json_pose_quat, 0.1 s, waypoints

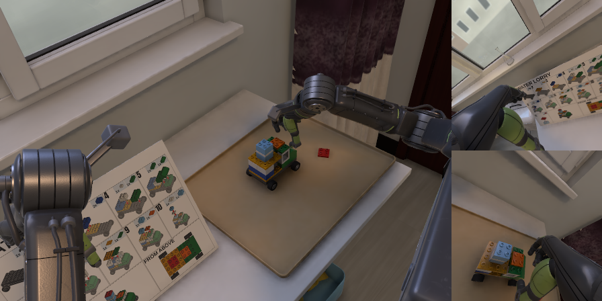R 473 -343 125, 1 2 -100, 86 -51 -1, 36, tips 15 12 115, 15 81 116, 6 44 74, -10 40 66, -22 39 59. L 532 249 366, 0 0 -100, -100 0 0, 96, tips 15 12 123, 21 -106 124, 4 -106 125, -13 -107 122, -28 -104 102. Base. Camera 116 385 835, 45 -59 -67, -84 -53 -9
{"right": {"position": [0.473, -0.343, 0.125], "rotation": [0.007, -0.870, -0.493, -0.007], "gripper": 0.036, "thumb": [0.015, 0.012, 0.115], "index": [0.015, 0.081, 0.116], "middle": [0.006, 0.044, 0.074], "ring": [-0.010, 0.040, 0.066], "little": [-0.022, 0.039, 0.059]}, "left": {"position": [0.532, 0.249, 0.366], "rotation": [0.001, 0.707, -0.707, 0.000], "gripper": 0.096, "thumb": [0.015, 0.012, 0.123], "index": [0.021, -0.106, 0.124], "middle": [0.004, -0.106, 0.125], "ring": [-0.013, -0.107, 0.122], "little": [-0.028, -0.104, 0.102]}, "base": [0.000, 0.000, 0.000]}

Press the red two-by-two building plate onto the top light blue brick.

{"right": {"position": [0.457, -0.370, 0.105], "rotation": [0.002, -0.914, -0.406, -0.005], "gripper": 0.023, "thumb": [0.016, 0.023, 0.107], "index": [0.016, 0.072, 0.108], "little": [-0.021, 0.039, 0.059]}, "left": {"position": [0.533, 0.250, 0.365]}}
